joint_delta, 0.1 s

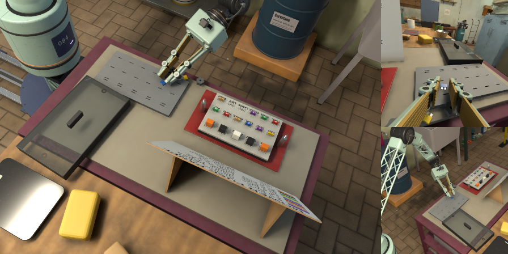R joints -14 48 101 -48 81 -25, 700 -90 912, -30 -83 -47, -94 34 0, 25. Torso joints 26. Base. Camera 1022 -716 1800, -16 47 -87, 89 44 8

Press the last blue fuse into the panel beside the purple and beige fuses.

R508488496519496474500 B500500500
